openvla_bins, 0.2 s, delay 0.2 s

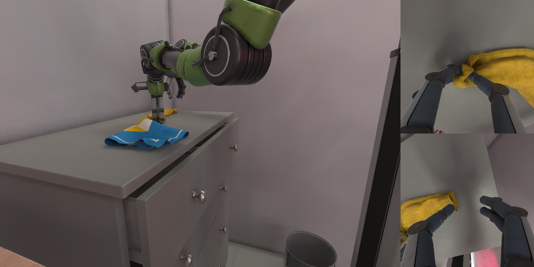R -127 -191 1031, 1 97 23, 62 -19 76, 46, tips 0 -32 145, 12 31 146, -12 31 146. L -162 -58 778, -2 95 33, -25 -32 91, 8, tips 0 6 145, 12 -9 147, -12 -30 145. Base. Camera 328, -2 -97 -24

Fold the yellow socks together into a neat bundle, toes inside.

128 128 128 128 128 128 93 128 128 128 128 128 128 128 128 128 128 123 128 124 128 126 0 128 128 128 128 128 128 128 128 128 128 128 128
